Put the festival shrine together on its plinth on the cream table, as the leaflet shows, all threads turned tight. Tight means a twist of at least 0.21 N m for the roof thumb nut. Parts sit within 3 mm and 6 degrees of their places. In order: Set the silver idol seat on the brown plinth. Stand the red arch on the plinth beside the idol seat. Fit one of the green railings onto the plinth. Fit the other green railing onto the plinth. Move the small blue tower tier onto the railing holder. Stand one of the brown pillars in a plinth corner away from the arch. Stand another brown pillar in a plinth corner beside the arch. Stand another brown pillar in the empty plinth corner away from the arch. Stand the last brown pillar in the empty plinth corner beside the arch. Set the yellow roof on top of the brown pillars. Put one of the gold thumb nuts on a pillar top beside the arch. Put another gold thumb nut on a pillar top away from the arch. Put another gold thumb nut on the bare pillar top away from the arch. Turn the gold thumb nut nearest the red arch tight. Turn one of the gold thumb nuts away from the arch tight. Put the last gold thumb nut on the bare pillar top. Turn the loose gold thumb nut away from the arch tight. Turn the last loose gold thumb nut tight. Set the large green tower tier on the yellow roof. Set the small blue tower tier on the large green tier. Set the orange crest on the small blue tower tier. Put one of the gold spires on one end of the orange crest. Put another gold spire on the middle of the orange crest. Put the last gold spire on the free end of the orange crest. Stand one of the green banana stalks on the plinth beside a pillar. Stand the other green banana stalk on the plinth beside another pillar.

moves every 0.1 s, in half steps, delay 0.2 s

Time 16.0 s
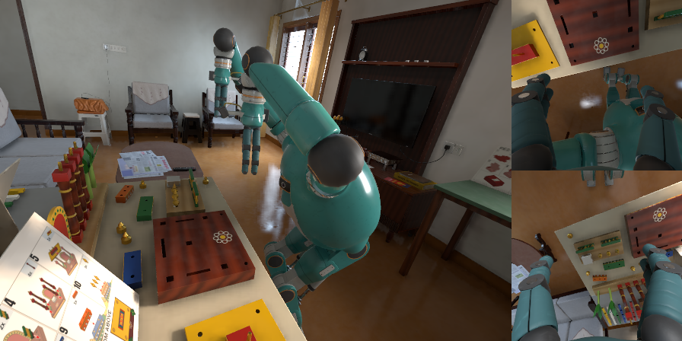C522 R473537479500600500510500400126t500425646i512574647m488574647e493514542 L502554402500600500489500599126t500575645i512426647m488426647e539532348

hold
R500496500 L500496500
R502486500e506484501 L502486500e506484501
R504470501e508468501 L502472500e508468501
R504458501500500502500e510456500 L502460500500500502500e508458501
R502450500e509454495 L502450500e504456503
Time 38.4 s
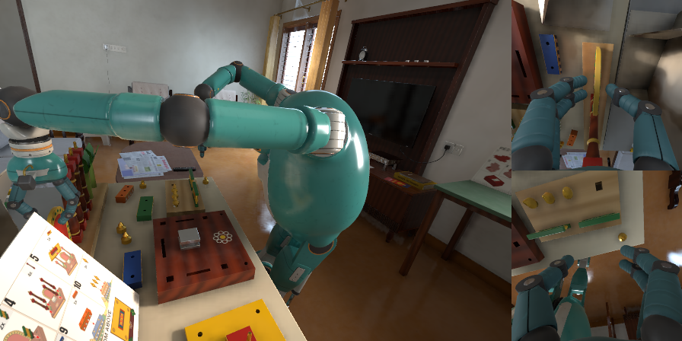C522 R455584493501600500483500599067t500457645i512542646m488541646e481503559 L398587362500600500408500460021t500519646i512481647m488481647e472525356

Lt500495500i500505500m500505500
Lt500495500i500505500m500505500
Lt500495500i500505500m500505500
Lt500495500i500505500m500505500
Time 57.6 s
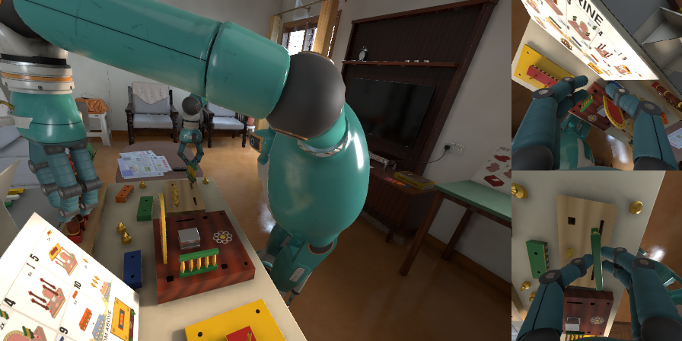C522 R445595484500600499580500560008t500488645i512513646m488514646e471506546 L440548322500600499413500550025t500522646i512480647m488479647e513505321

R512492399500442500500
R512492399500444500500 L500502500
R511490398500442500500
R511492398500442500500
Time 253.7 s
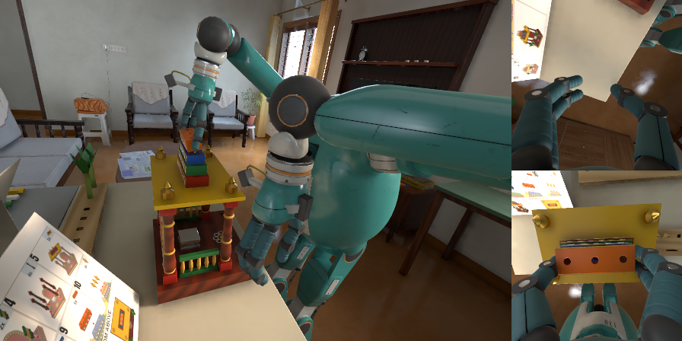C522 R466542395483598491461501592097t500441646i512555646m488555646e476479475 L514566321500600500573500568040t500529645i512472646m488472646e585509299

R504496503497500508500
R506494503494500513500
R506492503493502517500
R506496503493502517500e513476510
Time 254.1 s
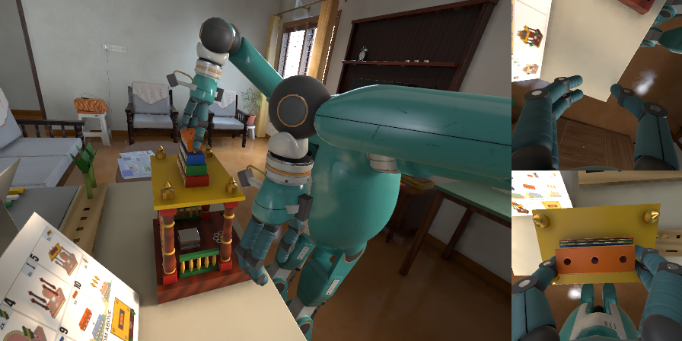C522 R466542396477597489461501592097t500441646i512555646m488555646e476477476 L514566321500600500573500568040t500529645i512472646m488472646e585509299

R504498503494500513500
R502498500497500508500
R502498500497500504500
R502500500500500502500
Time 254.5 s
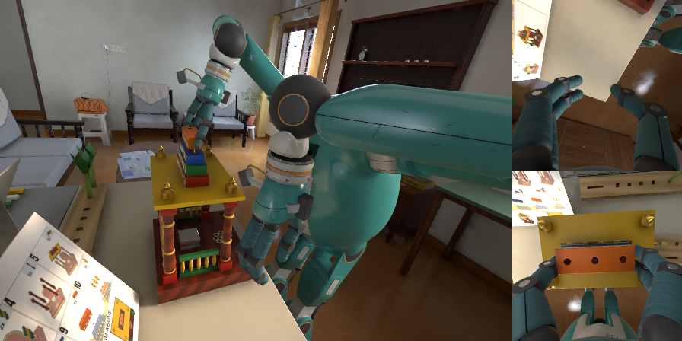C522 R467541396468594485462501592097t500441646i512555646m488555646e479474478 L514566321500600500573500568040t500529645i512472646m488472646e585509299

R500500500500500502500
hold
hold
hold
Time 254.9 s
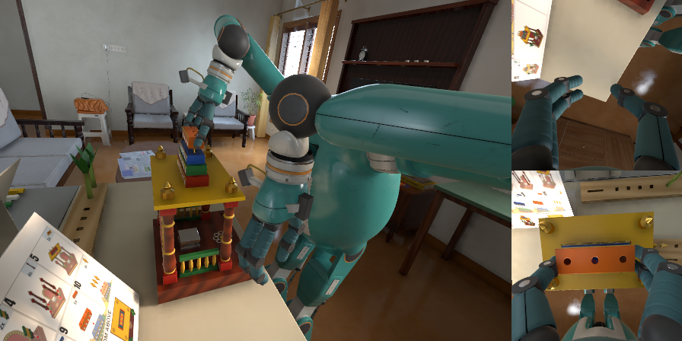C522 R467541396466593485462501592097t500441646i512555646m488555646e479474478 L514566321500600500573500568040t500529645i512472646m488472646e585509299

R500502500503500496500
R498504500503500492500
R498508498
R500510500
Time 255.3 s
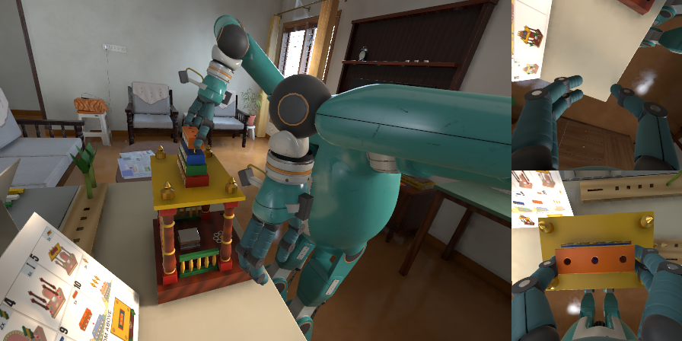C522 R467541396469594486462501592097t500441646i512555646m488555646e478474477 L514566321500600500573500568040t500529645i512472646m488472646e585509299

R500512500
R500512500
R500510500
hold
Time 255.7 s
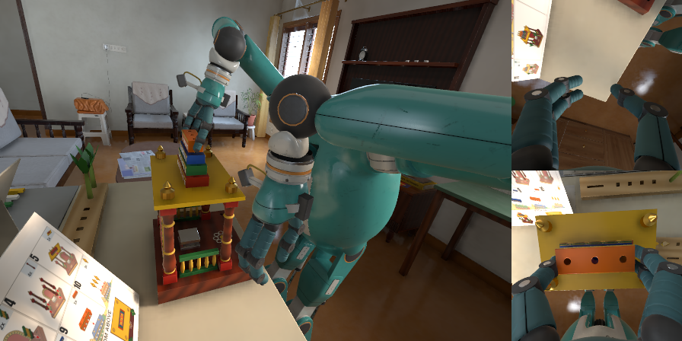C522 R467544396470594486462501592097t500441646i512555646m488555646e478475477 L514566321500600500573500568040t500529645i512472646m488472646e585509299

hold
R500500500t500514501i500490501m500489501
R500498500t500505501i500497501m500496501
Rt500499500i500501500m500501500
R500492500t500498500i500502500m500502500
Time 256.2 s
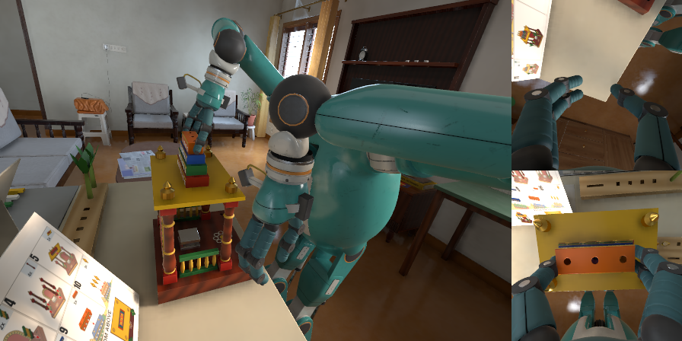C522 R467544396470594486462501592098t500441646i512555646m488555646e478475477 L514566321500600500573500568040t500529645i512472646m488472646e585509299

R500470500500502500500t500497500i500503500m500503500
R497448506500510498500t500496500i500504500m500504500
R483448532503532492500t500493500i500508500m500508500
R466460561504554488500t500496500e514482527
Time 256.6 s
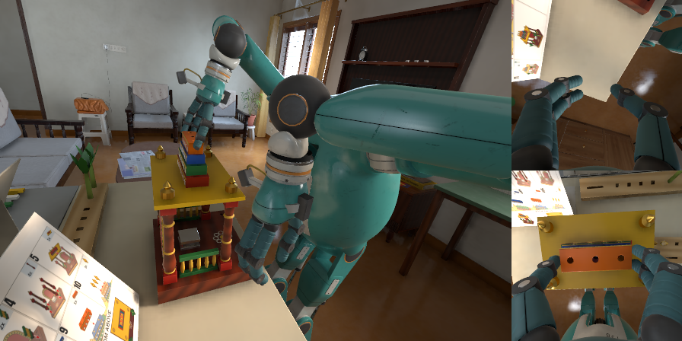C522 R466537397470595488467501594106t500436646i512559647m488559646e479474478 L514566321500600500573500568040t500529645i512472646m488472646e585509299

R454488582502564486500
R451512591502568486500t500501500
R448530593501568484500
R449530591498566486500
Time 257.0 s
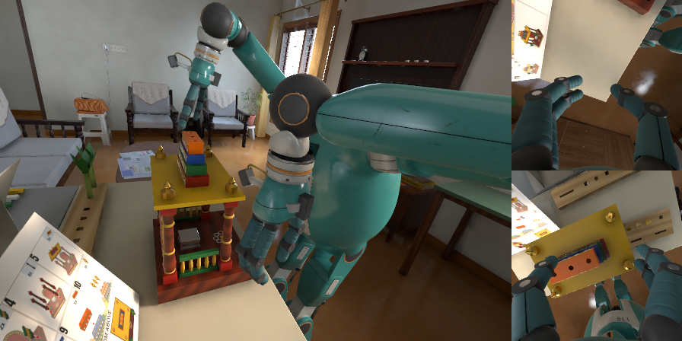C522 R458535412476597501508501600115t500433646i512565647m488565646e479472486 L514566321500600500573500568040t500529645i512472646m488472646e585509299

R451532591498566488500e493518558
R450534593496568487500e496518560
R453544588494566487500
R457558580492566489500
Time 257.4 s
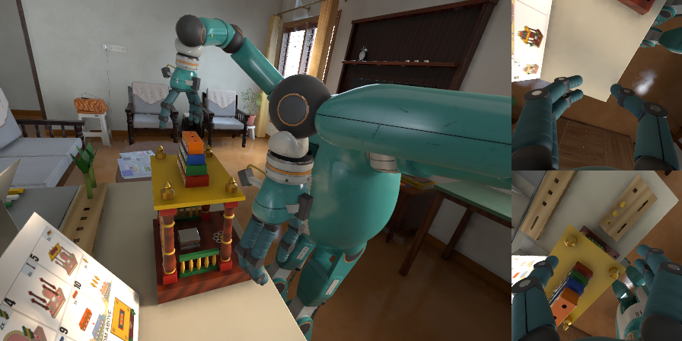C522 R447541432490599507556500583114t500434645i512565647m488565646e477476499 L514566321500600500573500568040t500529645i512472646m488472646e585509299

R465574565489566490500
R476590547489564492500
R486602524493550495500
R494608509494534497500e482530499
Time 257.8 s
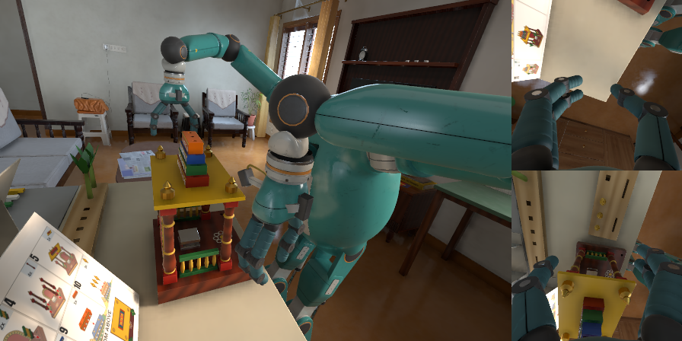C522 R440557447500600503588498547114t500434645i512565647m488565646e475485509 L514566322500600500573500568040t500529645i512472646m488472646e585509299

R498610502498518500500
R500608500
R500612500
R500608500
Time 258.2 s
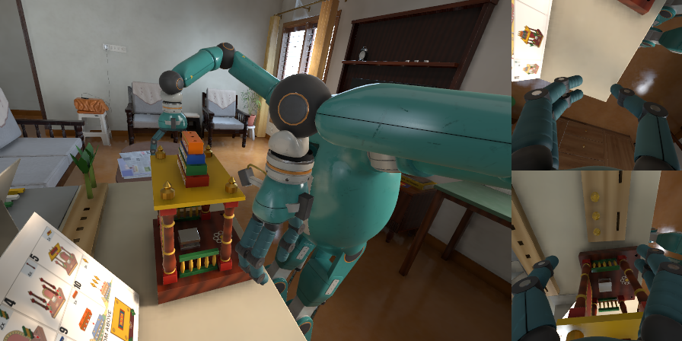C522 R439581448502600501595498532114t500434645i512565647m488565646e470492508 L514566321500600500573500568040t500529645i512472646m488472646e585509299

R500600500
R500592498
R500570500e485530481
R500548502e490520486
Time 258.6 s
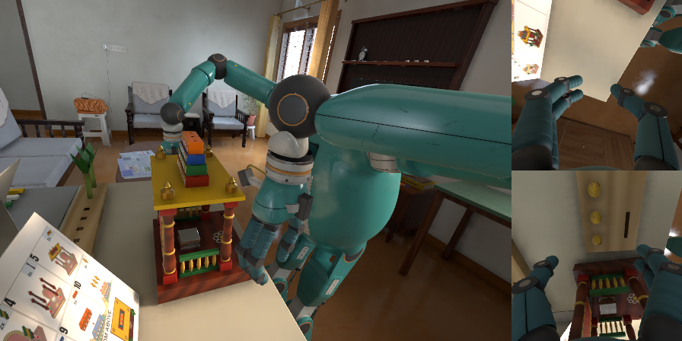C522 R439603448502600501595498532114t500434645i512565647m488565646e464502503 L514566321500600500573500568040t500529645i512472646m488472646e585509299

R500524500e495510493
R500508500
R500502500
hold
